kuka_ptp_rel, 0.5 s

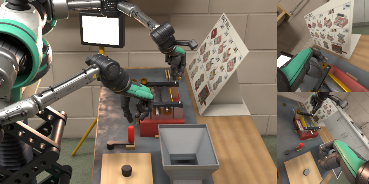R joints -25 82 42 132 88 -63 3, 414 -270 203, 0 0 -100, 82 57 0, 18, tips 15 31 124, 23 63 125, 6 64 125, -10 40 66, -21 39 60. L joints 100 15 -93 81 60 -108 121, 574 69 163, 0 1 -100, -50 -87 0, 17, tips 15 -31 124, 24 -62 125, 6 -63 125, -10 -43 56, -22 -42 51. Torso joints 215. Base. Camera 385 -1299 858, 3 87 -49, 100 -4 0

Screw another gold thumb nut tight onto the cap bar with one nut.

R: PTP_REL {A1 -0.04, A2 0.00, A3 -0.04, A4 0.03, A5 -0.07, A6 0.05, A7 0.03}
R: GRIP(18.3)
L: PTP_REL {A1 1.50, A2 -0.51, A3 -2.60, A4 -0.19, A5 2.61, A6 1.46, A7 1.01}
L: GRIP(1.9)
